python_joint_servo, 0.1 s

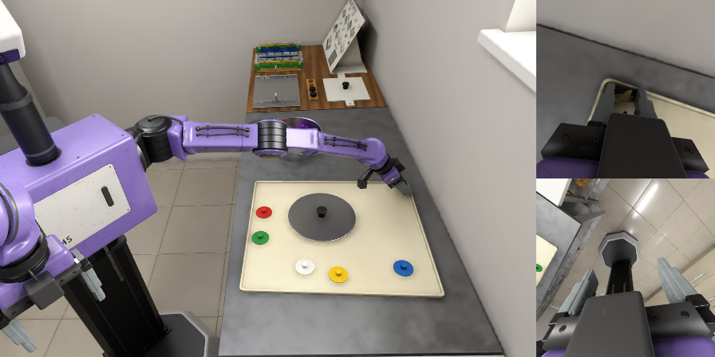R joints 148 39 64 106 97 115 -160, 401 -137 369, 0 0 -100, 0 -100 0, 94. L joints 90 40 -41 36 82 -32 -29, 515 820 24, 43 48 -76, 74 -67 0, 33. Torso joints 782. Base. Camera 840 -132 857, -54 54 -64, 74 67 -6
right.servo_j([2.587, 0.685, 1.124, 1.855, 1.692, 2.001, -2.788])
right.gripper.move(0.094)
left.servo_j([1.563, 0.699, -0.723, 0.628, 1.430, -0.552, -0.513])
left.gripper.move(0.033)
torso.move(0.782)
base.move(0.000, 0.000, 0.000)

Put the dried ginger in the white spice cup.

right.servo_j([2.586, 0.683, 1.125, 1.853, 1.692, 2.001, -2.789])
left.servo_j([1.555, 0.701, -0.721, 0.619, 1.428, -0.553, -0.506])
left.gripper.move(0.031)
